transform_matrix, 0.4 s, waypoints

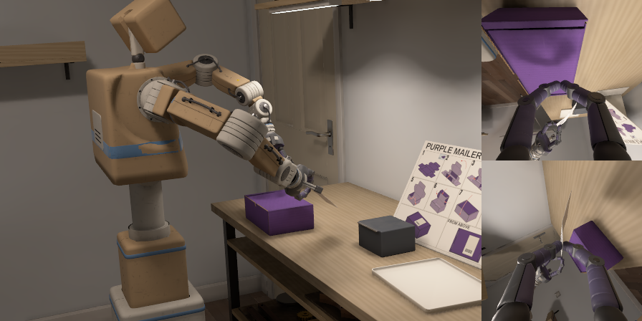R 442 -222 1005, 64 66 -41, -53 -1 -85, 0, tips 0 -6 146, 0 7 146. L 462 40 987, 8 -45 -89, 100 2 8, 0, tips 0 5 146, 0 -8 146. Base. Camera -337 -1892 1458, 32 93 -19, 94 -34 -6
right matrix: 0.561 -0.531 0.635 0.442 -0.754 -0.011 0.657 -0.222 -0.342 -0.847 -0.407 1.005; gripper: 0.000; thumb: 0.000 -0.006 0.146; index: 0.000 0.007 0.146
left matrix: 0.016 0.997 0.079 0.462 0.892 0.022 -0.451 0.040 -0.451 0.078 -0.889 0.987; gripper: 0.000; thumb: 0.000 0.005 0.146; index: 0.000 -0.008 0.146
base: 0.000 0.000 0.000

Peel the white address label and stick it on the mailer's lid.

right matrix: 0.567 -0.532 0.629 0.397 -0.749 -0.015 0.663 -0.097 -0.344 -0.846 -0.407 1.004; thumb: 0.000 0.000 0.143; index: 0.000 0.000 0.143
left matrix: 0.016 0.997 0.080 0.462 0.892 0.022 -0.451 0.040 -0.451 0.078 -0.889 0.987; thumb: 0.000 0.003 0.145; index: 0.000 -0.005 0.145
